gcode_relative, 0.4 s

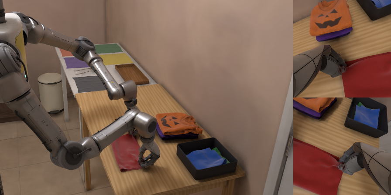R 591 -119 811, -47 21 -86, 87 -6 -50, 0, tips 18 48 132, 24 61 135, 6 57 134, -11 55 131. L 596 123 810, -42 -30 -86, -85 -21 49, 0, tips 18 -48 132, 24 -60 135, 6 -60 134, -11 -55 131. Base. Camera 289 -1330 1747, 23 87 -44, 97 -23 4

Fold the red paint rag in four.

T1 G91 G1 X1.9 Y-1.1 Z0.0
T2 G91 G1 X1.5 Y-0.2 Z-0.5
